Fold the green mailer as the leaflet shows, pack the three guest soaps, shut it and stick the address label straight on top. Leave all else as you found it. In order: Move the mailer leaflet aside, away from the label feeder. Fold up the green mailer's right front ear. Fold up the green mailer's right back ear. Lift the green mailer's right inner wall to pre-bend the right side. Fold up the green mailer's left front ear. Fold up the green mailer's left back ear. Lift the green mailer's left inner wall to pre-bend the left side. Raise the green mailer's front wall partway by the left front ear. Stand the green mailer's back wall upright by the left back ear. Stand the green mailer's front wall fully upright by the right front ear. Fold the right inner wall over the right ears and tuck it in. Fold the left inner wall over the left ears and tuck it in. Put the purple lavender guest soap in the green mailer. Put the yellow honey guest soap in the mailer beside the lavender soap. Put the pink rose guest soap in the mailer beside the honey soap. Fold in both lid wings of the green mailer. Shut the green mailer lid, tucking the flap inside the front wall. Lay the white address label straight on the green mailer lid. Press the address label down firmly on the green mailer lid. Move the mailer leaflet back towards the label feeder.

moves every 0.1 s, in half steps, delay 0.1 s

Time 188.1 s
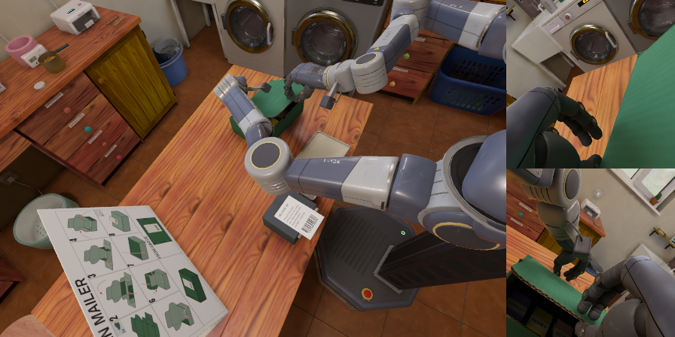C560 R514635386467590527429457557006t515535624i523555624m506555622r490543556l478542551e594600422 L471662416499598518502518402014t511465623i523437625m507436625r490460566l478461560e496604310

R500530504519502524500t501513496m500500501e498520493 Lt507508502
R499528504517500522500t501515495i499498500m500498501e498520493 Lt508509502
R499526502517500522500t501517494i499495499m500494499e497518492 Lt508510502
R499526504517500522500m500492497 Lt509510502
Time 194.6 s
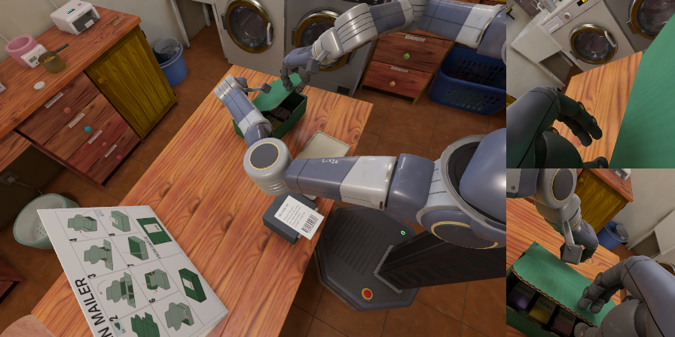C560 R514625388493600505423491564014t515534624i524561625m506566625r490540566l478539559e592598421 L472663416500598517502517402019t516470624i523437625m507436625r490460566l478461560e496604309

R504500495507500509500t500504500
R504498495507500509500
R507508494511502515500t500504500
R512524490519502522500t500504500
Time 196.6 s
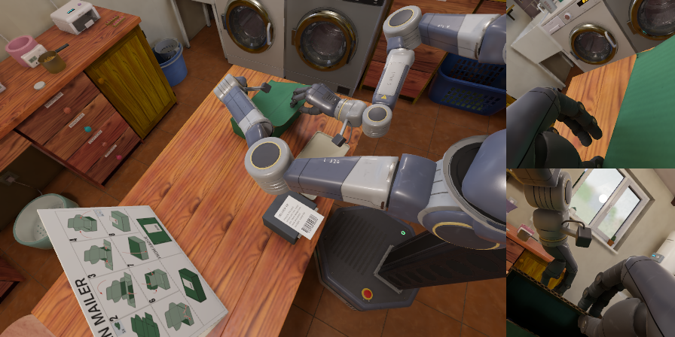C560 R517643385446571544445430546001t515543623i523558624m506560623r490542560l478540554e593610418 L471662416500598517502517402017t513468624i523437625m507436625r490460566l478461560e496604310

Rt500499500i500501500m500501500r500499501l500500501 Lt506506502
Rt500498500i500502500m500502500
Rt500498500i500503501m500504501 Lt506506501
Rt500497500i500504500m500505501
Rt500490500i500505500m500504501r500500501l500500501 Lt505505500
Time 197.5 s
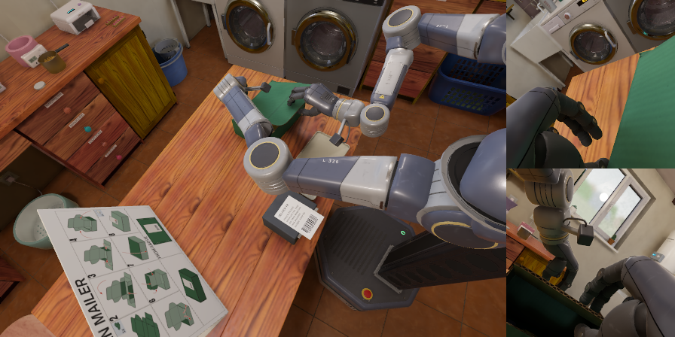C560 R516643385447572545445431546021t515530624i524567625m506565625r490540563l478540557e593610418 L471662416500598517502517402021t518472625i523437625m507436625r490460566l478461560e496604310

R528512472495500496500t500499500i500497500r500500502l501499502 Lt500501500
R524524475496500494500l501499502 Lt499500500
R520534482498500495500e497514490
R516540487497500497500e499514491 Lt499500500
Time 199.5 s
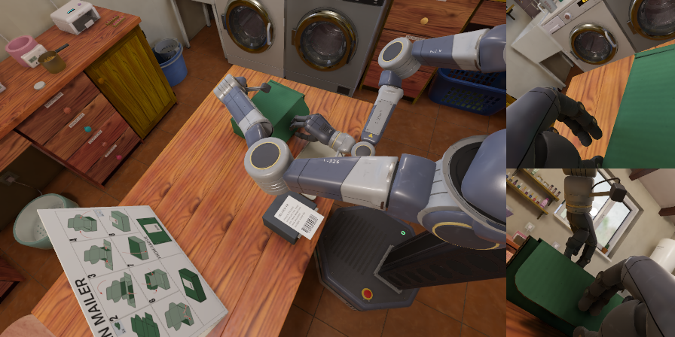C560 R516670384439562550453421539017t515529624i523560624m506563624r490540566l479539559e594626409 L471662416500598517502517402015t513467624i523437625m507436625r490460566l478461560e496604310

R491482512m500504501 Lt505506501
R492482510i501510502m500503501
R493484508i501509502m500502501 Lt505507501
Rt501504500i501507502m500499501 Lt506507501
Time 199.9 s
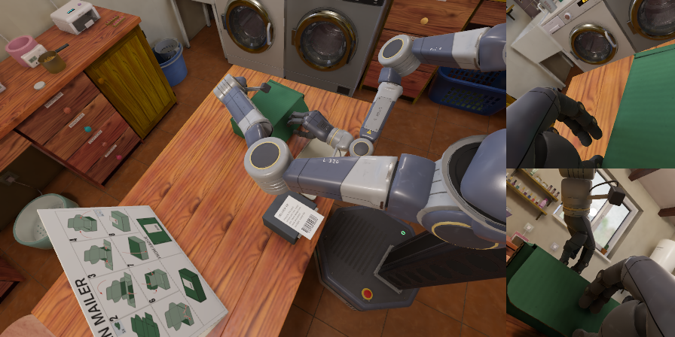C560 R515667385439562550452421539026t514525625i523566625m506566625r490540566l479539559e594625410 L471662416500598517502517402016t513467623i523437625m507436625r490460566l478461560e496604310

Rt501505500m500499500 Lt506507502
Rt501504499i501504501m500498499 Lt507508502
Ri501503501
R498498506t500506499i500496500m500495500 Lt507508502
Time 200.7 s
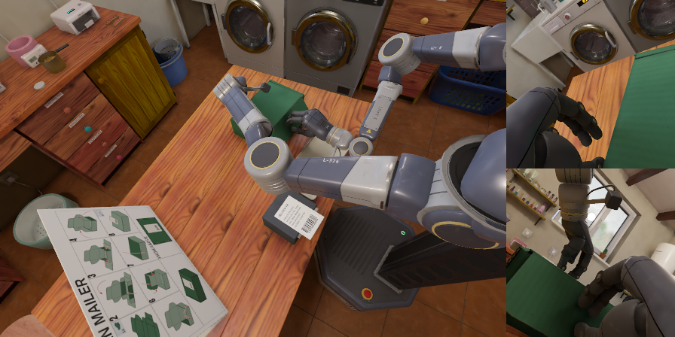C560 R514666386436558550455419537013t515533624i524563626m506560625r490540566l479539559e594624410 L471662416499598518502518402018t514469624i523437625m507436625r490460566l478461560e496604310

R486510514t503524491i498486495m499489495r500500497l500500497
R483506517t504531486i497482494m499486493l501500497 Lt509509502
R483504517t503521489m499490495r500500497
R485502516t501512494i498488496m500494497r500500497l501501498 Lt509510502
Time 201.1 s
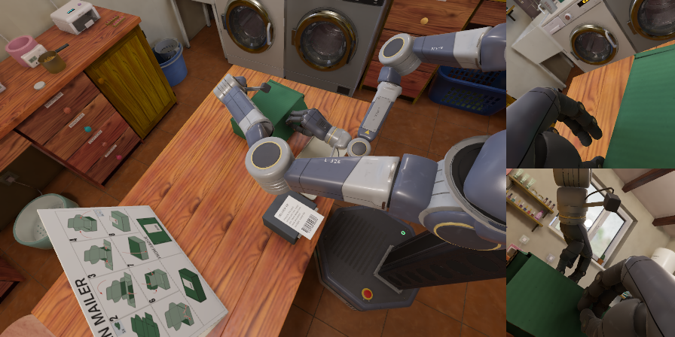C560 R512665387435556551456417535000t517550618i523556623m506551621r490540563l479539557e594624410 L471662416499598518502518402017t514469624i523437625m507436625r490460566l478461560e496604310

R485498516t501509496i498491498m500496499r500500497l500500498 Lt510510502
R487496517t501507498i499493499m500498500r500500497l500500498
R488498515t499487505i501507503m500509504r500499503l500500502
Ri501507503r500500504l500499503 Lt511510501
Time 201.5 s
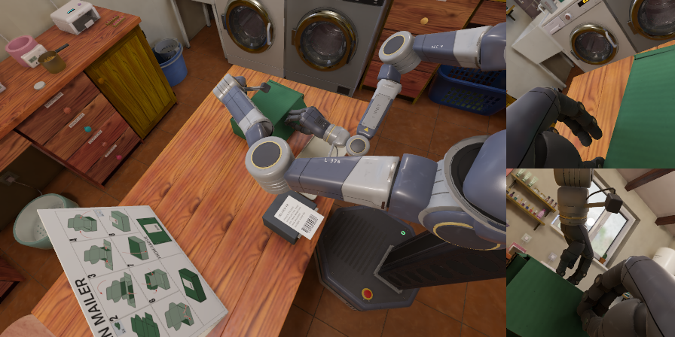C560 R511664387435557550455418535000t516547620i523552623m506549621r491540560l479540554e594623411 L471662416499598518502518402018t513469625i523437625m507436625r490460566l478461560e496604310

R491500512i501509504
Rt500490503i502511504m501505502r500500502l500500502
Rt501490503m501505502r499500502l500500502 Lt512511501
R502500501500500500500t501491503i502512503m501504502 L503500499500500500500
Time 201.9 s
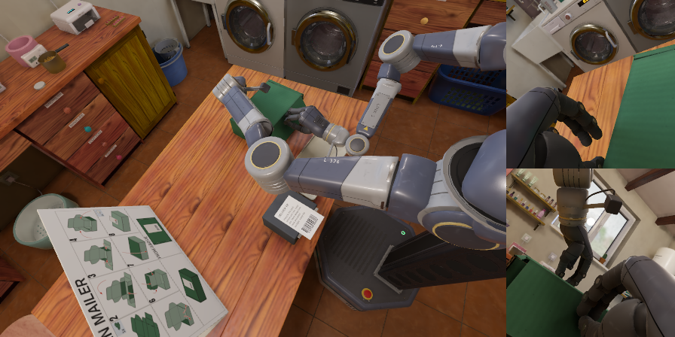C560 R511664387435557550455418535001t514539623i523553624m506557624r491539564l479539558e594623411 L471662416499598518502518402017t514469624i523437625m507436625r490460566l478461560e496604310

Rt501492503i502512504m500504503r500501501
Ri502511503m500503502 L505500498t510510501
L508500497
R496500505 Lt508508501
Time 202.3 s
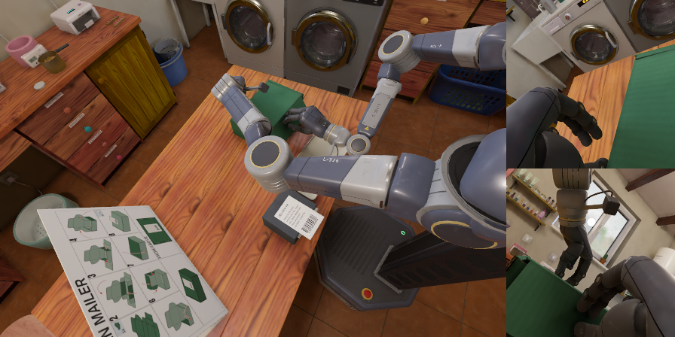C560 R512664387435557550455418535012t515533625i524559626m506559626r490540566l479539559e594623411 L470662417499598518501518402021t517472624i523437625m507436625r490460566l478461560e496604310

Rt500498500m500501501 Lt508507501
Rt500500499 Lt507506501
Ri501506501
R502498501t500493499i501514500m500508500 Lt506505501
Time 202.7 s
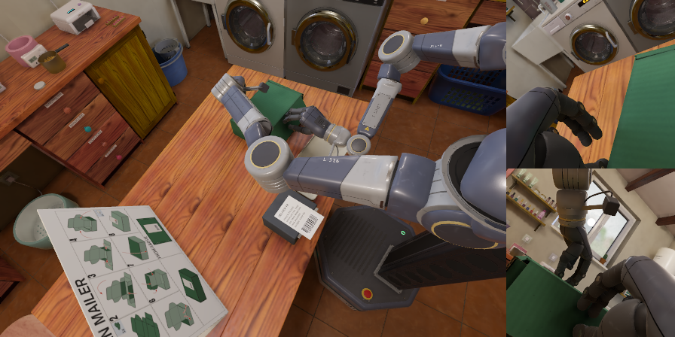C560 R512664386435557550455418535014t515531625i524560626m506560626r490540566l479539559e594623411 L470662417499598518501518402021t517473625i523437625m507436625r490460566l478461560e496604310

R511492494502500501500t500486499i501521499m500516499
R520486486503498503500t500485499i500518499m500516499 Lt505504501
R526486482504498506500t500487499i499502499m500506499e518518498 Lt504502501
R527494480504500506500t500492500i499493500m500498500e529532492 Lt502501501
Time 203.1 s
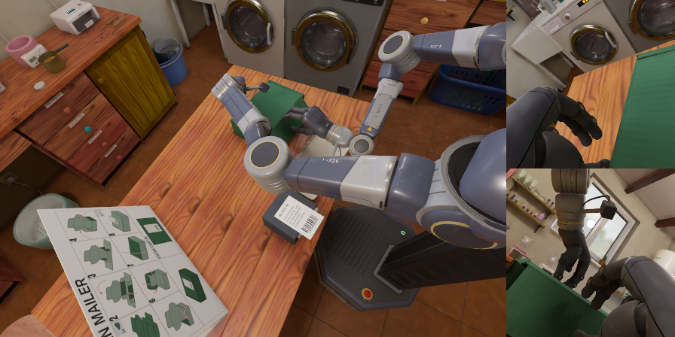C560 R514662384434556550456417533043t515520624i525581625m506575625r490540566l479539559e596625411 L470662417500598518501518402023t519475625i523437625m507436625r490460566l478461560e496604310

R526506482504500506500e531538486 Lt501500500
R520518486504500506500t500499501i500495500e530538484 Lt500499500
R509526493504500506500t500502501i500498500e529538481 Lt499498499
R503522499t500505501e521528484 Lt498498499
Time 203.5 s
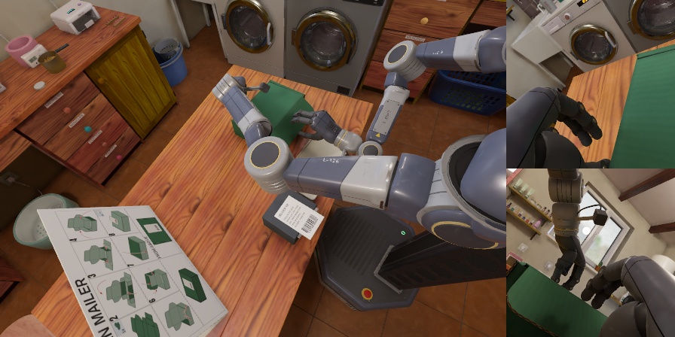C560 R519664381432551552459414531042t515515624i524572625m506572625r490540566l479539559e603633408 L471662416500598517501517402022t519474626i523437625m507436625r490460566l478461560e496604310

R502512501t500506500e509512493 Lt498497499
Rt500505500 Lt497498499
hold
Rm500498500 Lt498499500
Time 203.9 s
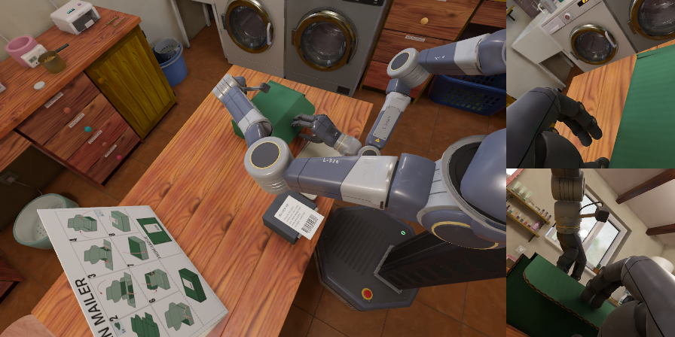C560 R519666381431550552460413530036t515521625i524571625m506573626r490540566l479539559e604634407 L471662416500598518502518402019t516471624i523437625m507436625r490460566l478461560e496604310

hold
hold
R496492505m500498499 L504498500500498500500
R491482507502500501500 L506500500
R489476506503500503500m499500500 L504500500500498500500
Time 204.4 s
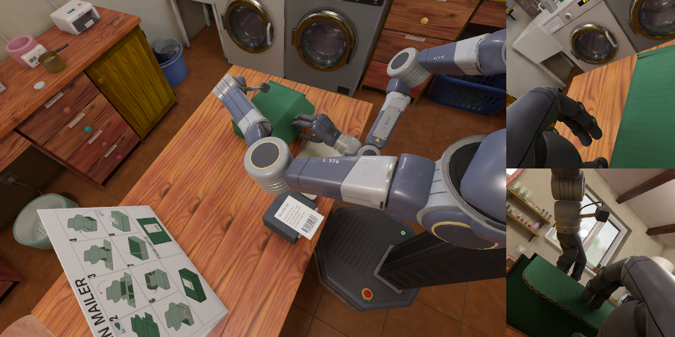C560 R518665382431550552460413530034t515522625i524571625m507571625r490540566l479539559e604634408 L471662417500598518503518402019t515470624i523437625m507436625r490460566l478461560e496604310

R492470503504500506500m500501500 L507502498500496500500
R497462501504500506500
R503460499502500505500m500501500 L504498500500498500500
R503474499 L504498500
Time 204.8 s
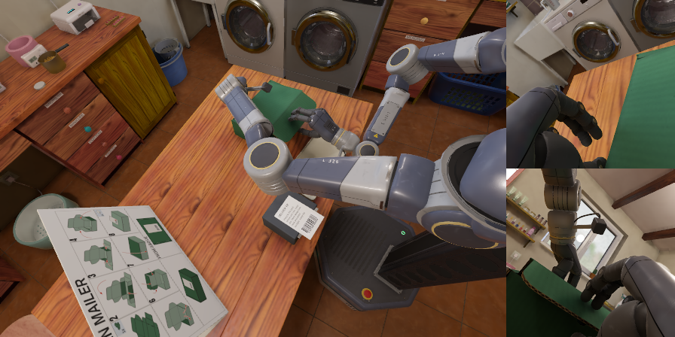C560 R516658383430546554463411528035t515522625i524571625m506571625r490540566l479539559e603632409 L471662417499598518504518402019t515470624i523437625m507436625r490460566l478461560e496604309

R502490501
R502498501502500501500
hold
R501494498500500500500t500505500i500496500m500496500
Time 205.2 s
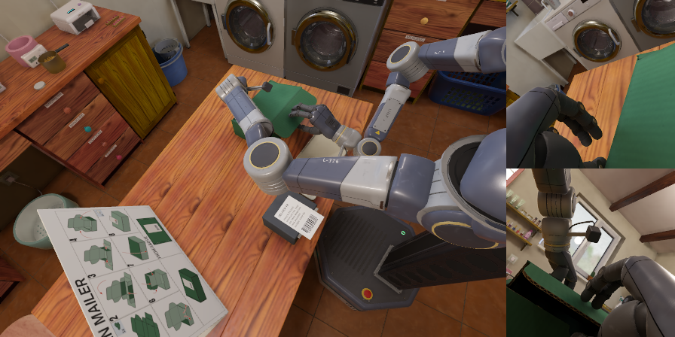C560 R516656383429545554464411527035t515522625i524571625m506571625r490540566l479539559e603631410 L472662417499598517505517402019t515470624i523437625m507436625r490460566l478461560e495604309

R500474500499500497500i500495500
R497454501496500494500t500505500i500495500m500496500
R496444505492500493500t500504499e498474521
R493442508493500491500t500512497i499494499m500495499r500500498l500501498e496470522
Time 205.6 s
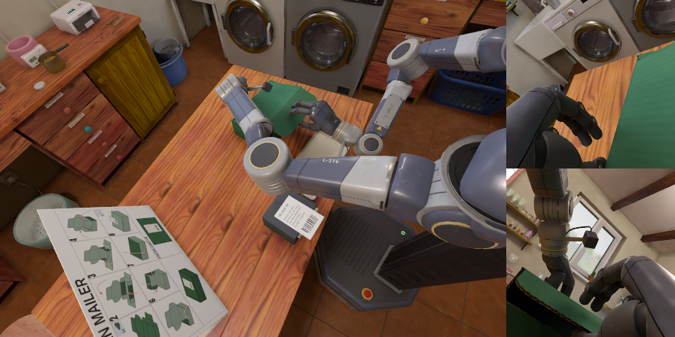C560 R516649383431549553461413529025t516527625i524566625m506567625r490540566l479539559e603628413 L472662417499598517505517402019t515470624i523437625m507436625r490460566l478461560e495604310

R488444510490500486500t501519494i499491497m500491497r500500497l501500497e498474521
R482444513487500482500t499497501i500501500m500500501r500500501l500500501e497476518
R479444516484500479500l500500502e495474518
R478446517481500476500t499487504l500500502e491472514 Lt501500500
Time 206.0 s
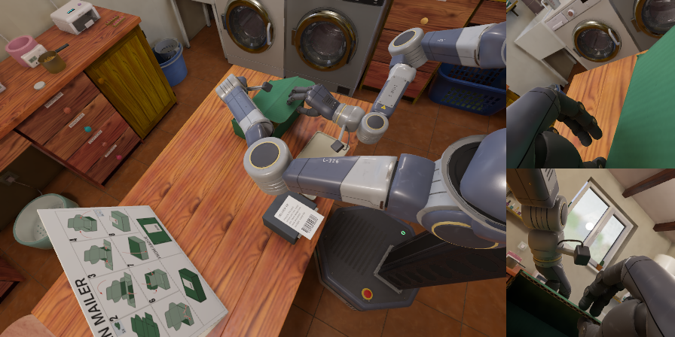C560 R513638386437561548451421537013t515535623i523562624m506563625r491540565l479539558e602622416 L472662417499598517505517402018t515470624i523437625m507436625r490460566l478461560e495604310

R482452514480500475500t500494501e487472512
R488462508478500472500t500497500
R502480501478500472500 Lt501501500
R511494494478500472500
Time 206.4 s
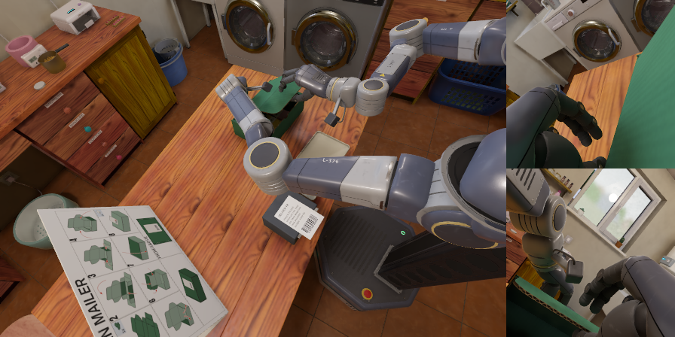C560 R509629388452579537437439548025t515525625i524566625m506566626r490540566l479539560e599617418 L472662417499598517505517402018t515470624i523437625m507436625r490460566l478461560e495604309

R514500492477500470500t500502500e487488499
R513500494477500470500e485486499
R508500495479500471500t500502500e484488498
R507502494480500473500e482490495
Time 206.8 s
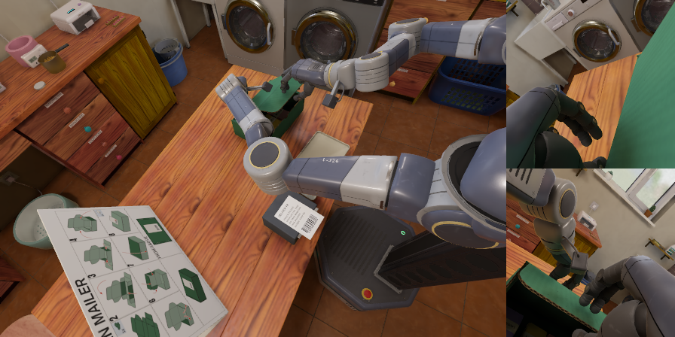C560 R513630387471593522426463556024t515527625i524566625m506566626r490540566l479539560e595615417 L472662417499598517505518402019t515470624i523437625m507436625r490460566l478461560e496604310

R503500497487500484500
Rm500500499
hold
R503498499500500500500
